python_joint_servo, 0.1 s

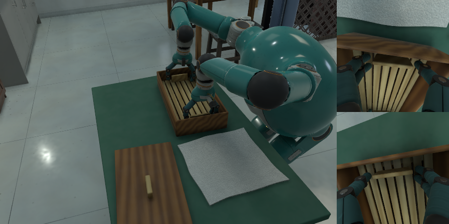R joints 125 79 -78 135 100 -96 -88, 395 -210 50, 7 -19 -98, -99 13 -9, 96, tips 0 -57 146, 12 56 147, -12 56 147. L joints 143 71 -96 131 -75 69 94, 397 101 51, 6 -10 -99, 99 12 5, 96, tips 0 57 145, 12 -56 147, -12 -56 147. Torso joints 313. Base. Camera 673 906 714, -15 -78 -60, -97 22 -4
right.servo_j([2.188, 1.373, -1.354, 2.353, 1.742, -1.669, -1.542])
right.gripper.move(0.096)
right.move_thumb(0.000, -0.057, 0.146)
right.move_index(0.012, 0.056, 0.147)
right.move_middle(-0.012, 0.056, 0.147)
left.servo_j([2.493, 1.233, -1.677, 2.295, -1.307, 1.211, 1.645])
left.gripper.move(0.096)
left.move_thumb(0.000, 0.057, 0.145)
left.move_index(0.012, -0.056, 0.147)
left.move_middle(-0.012, -0.056, 0.147)
torso.move(0.313)
base.move(0.000, 0.000, 0.000)

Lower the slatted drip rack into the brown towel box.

right.servo_j([2.263, 1.386, -1.345, 2.331, 1.814, -1.703, -1.562])
right.gripper.move(0.075)
right.move_thumb(0.000, -0.045, 0.146)
right.move_index(0.012, 0.044, 0.147)
right.move_middle(-0.012, 0.044, 0.147)
left.servo_j([2.531, 1.246, -1.647, 2.275, -1.244, 1.251, 1.620])
left.gripper.move(0.075)
left.move_thumb(0.000, 0.045, 0.145)
left.move_index(0.012, -0.045, 0.147)
left.move_middle(-0.012, -0.045, 0.147)
torso.move(0.312)
